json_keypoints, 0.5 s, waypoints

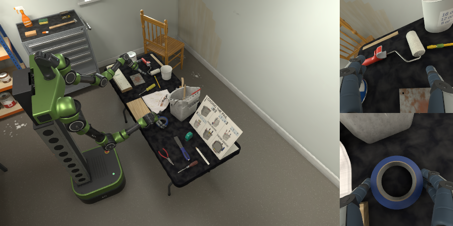R 681 -99 23, 58 0 -82, 0 -100 0, 103, tips 0 -61 146, 12 59 147, -12 59 147. L 754 575 92, 76 28 -59, -3 -89 -46, 126, tips 0 75 145, 12 -74 147, -12 -74 147. Base. Camera 279 -1226 1565, 25 59 -77, 92 -40 -1
{"right": {"points": [612.2, -98.7, 120.7, 681.4, -37.7, 22.4, 681.1, -160.4, 22.6], "thumb": [0.0, -60.7, 145.8], "index": [11.5, 59.0, 147.0], "middle": [-11.5, 59.3, 146.9]}, "left": {"points": [663.2, 541.5, 163.2, 751.3, 510.1, 58.4, 756.4, 639.7, 125.5], "thumb": [0.0, 75.2, 145.4], "index": [11.5, -74.1, 146.5], "middle": [-11.5, -74.1, 146.5]}, "base": [0.0, 0.0, 0.000]}

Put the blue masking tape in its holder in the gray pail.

{"right": {"points": [612.6, -98.8, 128.4, 681.8, -46.5, 30.1, 681.5, -151.8, 30.3], "thumb": [0.0, -48.7, 146.7], "index": [11.5, 48.8, 147.9], "middle": [-11.5, 49.0, 147.9]}, "left": {"points": [663.3, 541.5, 163.0, 751.4, 510.0, 58.2, 756.5, 639.7, 125.4]}}
